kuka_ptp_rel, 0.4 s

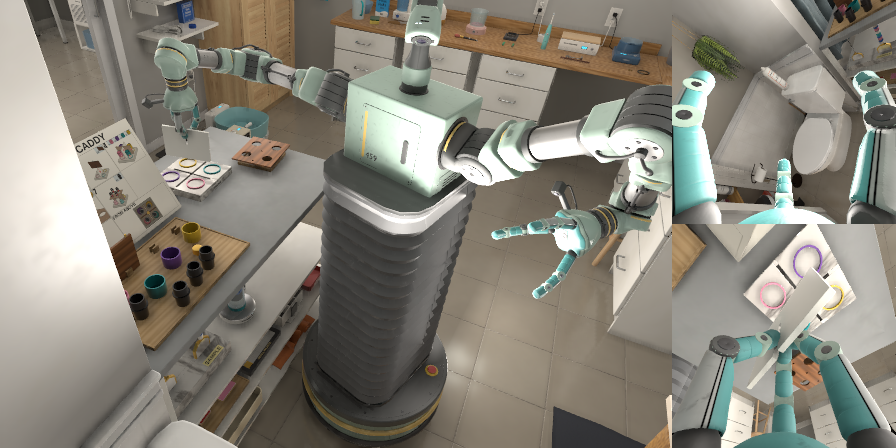R joints 124 100 -107 103 -153 145 -94, 274 -609 208, -5 -6 -100, -78 -63 8, 0, tips 0 -12 145, 4 3 147, -5 3 146. L joints 152 44 82 138 3 135 5, 198 396 321, 85 -49 -21, -53 -80 -29, 142, tips 0 82 147, 71 -41 147, -71 -41 147. Torso joints 390. Base. Camera 939 545 897, -60 -50 -63, -66 75 5

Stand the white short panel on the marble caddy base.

R: PTP_REL {A1 -4.43, A2 3.66, A3 -3.41, A4 -7.33, A5 12.48, A6 -18.35, A7 13.35}
R: GRIP(27.4)
L: PTP_REL {A1 -0.02, A2 -0.16, A3 0.03, A4 0.00, A5 -0.01, A6 0.10, A7 0.09}
